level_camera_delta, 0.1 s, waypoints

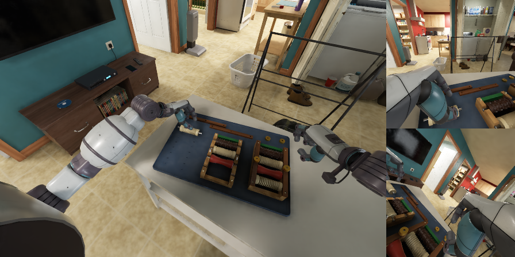R 389 511 353, -3 92 38, -8 -38 92, 11, tips 24 36 134, 26 81 135, 8 55 93. L -5 586 542, 52 85 -10, -34 10 -93, 18, tips 21 -31 154, 23 -85 155, 9 -54 92. Camera 1472, 0 76 65, 100 0 0

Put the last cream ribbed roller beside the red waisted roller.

R500500500501500500499t500500499i499500500m500500499 L486528519497500501499i500500500m500500500
